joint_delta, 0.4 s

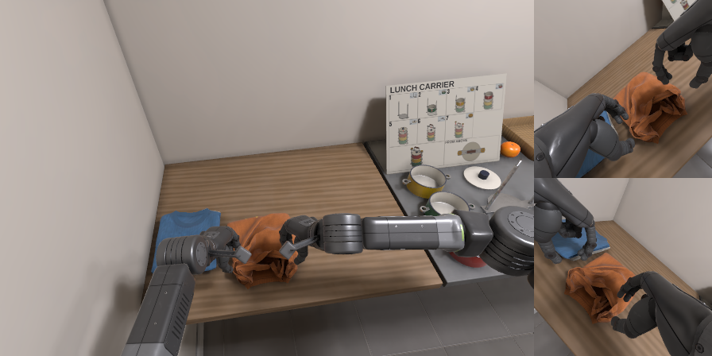R joints 95 2 -87 71 53 -71 74, 605 115 107, 3 14 -99, 100 6 4, 35, tips 15 21 125, 24 72 125, 6 72 126, -10 40 66, -22 39 60. L joints 103 48 -101 73 107 -47 -6, 642 261 107, -3 -14 -99, -89 46 -4, 35, tips 15 -22 124, 24 -72 126, 7 -72 125, -10 -40 66, -22 -39 60. Torso joints 220. Base. Camera 226 296 764, 68 -23 -69, -35 -93 -4

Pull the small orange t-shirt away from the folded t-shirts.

R500500500500500500500501t500500500i500501501m500500500r500500500l500500500 L500529497526474532518500t500500500i500500500m499499500r500500500l500500500
